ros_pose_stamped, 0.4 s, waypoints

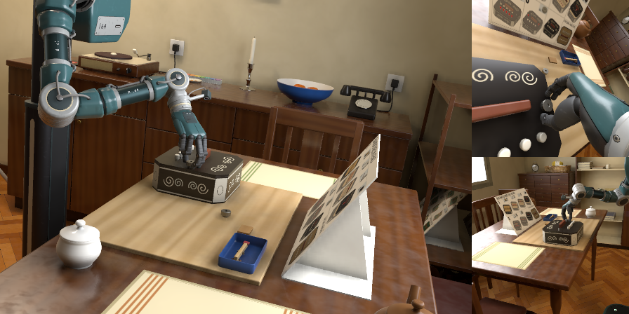R 484 -90 875, 0 -1 -100, 87 -49 0, 35, tips 14 22 124, 24 71 125, 6 72 125, -10 41 61, -22 40 55. Base. Camera 1114 -1374 1321, -35 89 -28, 91 40 13
pose: {position: {x: 0.4835, y: -0.0905, z: 0.8753}, orientation: {x: 0.863, y: 0.506, z: -0.003, w: 0.004}}
gripper: {position: 0.0349}
thumb: {thumb_x: 0.0141, thumb_y: 0.0217, thumb_z: 0.1244}
index: {index_x: 0.0240, index_y: 0.0710, index_z: 0.1254}
middle: {middle_x: 0.0064, middle_y: 0.0720, middle_z: 0.1249}
ring: {ring_x: -0.0097, ring_y: 0.0407, ring_z: 0.0613}
little: {little_x: -0.0218, little_y: 0.0401, little_z: 0.0553}
base: {forward: 0.0000, left: 0.0000, turn_left: 0.000}

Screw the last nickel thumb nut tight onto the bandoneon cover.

pose: {position: {x: 0.5104, y: -0.1021, z: 0.9178}, orientation: {x: 0.832, y: 0.554, z: -0.002, w: 0.004}}
gripper: {position: 0.0358}
thumb: {thumb_x: 0.0151, thumb_y: 0.0210, thumb_z: 0.1246}
index: {index_x: 0.0239, index_y: 0.0711, index_z: 0.1254}
middle: {middle_x: 0.0064, middle_y: 0.0725, middle_z: 0.1252}
ring: {ring_x: -0.0097, ring_y: 0.0406, ring_z: 0.0640}
little: {little_x: -0.0209, little_y: 0.0398, little_z: 0.0585}
